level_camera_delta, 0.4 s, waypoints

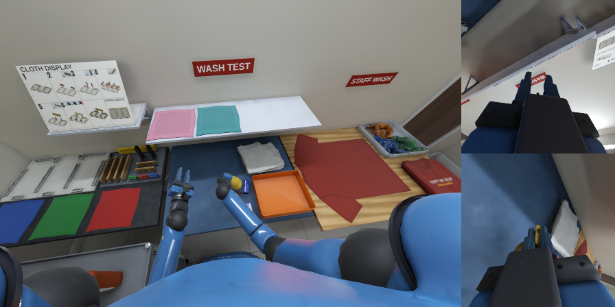R -24 820 465, 4 67 74, 33 -71 63, 13. L -221 623 377, -10 6 99, -77 -64 -3, 28. Base. Head -6 52. Camera 1761, 0 79 62, 100 0 0

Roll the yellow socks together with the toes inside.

R477522490508471490495 L495483508503498470506 B500500500 E500500
